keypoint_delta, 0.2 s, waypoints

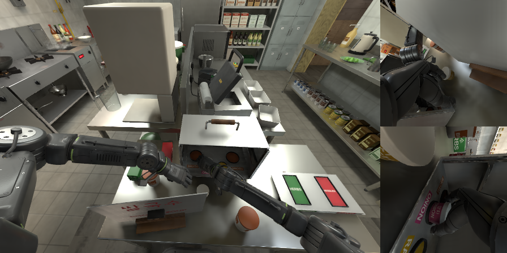R 90 637 376, 27 71 65, -92 -1 39, 60, tips 12 3 105, 17 74 106, 3 76 106, -11 75 102, -23 73 92. L -46 560 243, 3 99 17, -95 -2 30, 50, tips 12 -8 105, 18 -70 106, 3 -70 106, -11 -70 102, -23 -72 92. Base. Camera 672, 0 70 72, 100 0 0

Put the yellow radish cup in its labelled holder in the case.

R500500500507500497493500503t500496500i500504500m500504500r500504500l500504499 L500500500495500502504500499t500500500i500500500m500500500r500499500l500500500 B500500500
